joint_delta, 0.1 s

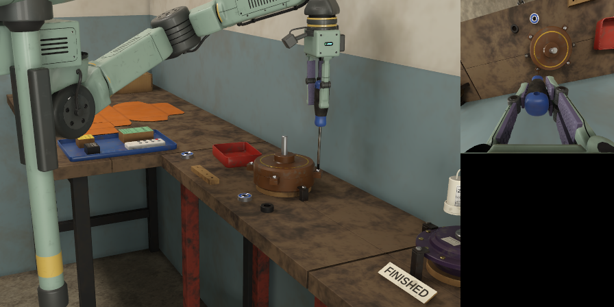R joints -10 109 75 80 73 106 140, 691 -300 1018, 1 -2 -100, 56 83 -1, 31. Torso joints 604. Base. Camera -400 -1068 1282, 69 66 -28, 69 -72 0

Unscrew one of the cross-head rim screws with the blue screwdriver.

R497522528501481479231491 B500500500
